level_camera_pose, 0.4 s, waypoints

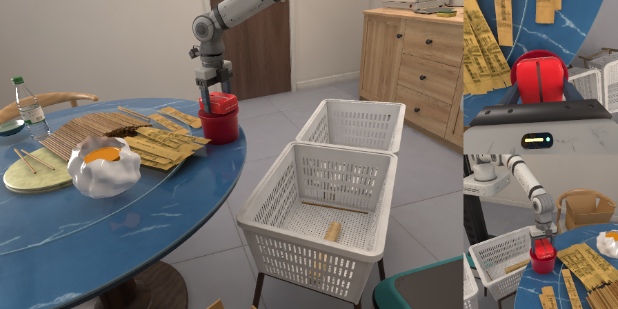R -81 336 944, -2 100 4, 67 -1 74, 77. Camera 1201, -5 48 88, 99 11 0
R480584486498600504567499574077

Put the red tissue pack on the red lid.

R480585486498600504567499574102
